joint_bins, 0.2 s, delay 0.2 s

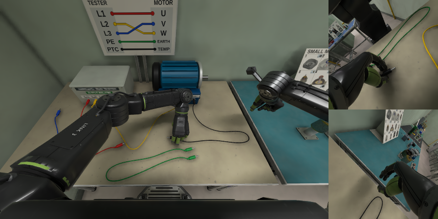R joints 75 72 -80 111 48 -98 112, 455 -439 142, 7 3 -100, 30 -95 0, 21, tips 15 29 124, 24 65 125, 7 65 125, -10 40 66, -22 39 60. L joints 72 -6 -96 56 110 -98 -118, 365 -55 15, -4 7 -100, 100 -4 -4, 21, tips 15 -29 124, 24 -65 125, 6 -65 126, -10 -41 66, -21 -39 59. Torso joints 472. Base. Head 0 52. Camera 99 -4 584, 62 0 -79, 0 -100 0

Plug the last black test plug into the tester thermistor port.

128 128 128 128 128 128 128 56 128 128 128 128 128 128 128 128 128 128 128 128 128 128 128 128 128 128 128 128 128 128 43 128 125 128 128 132 128 128 132 127 128 128 128 128 128 128 128 128 128 128 128 128
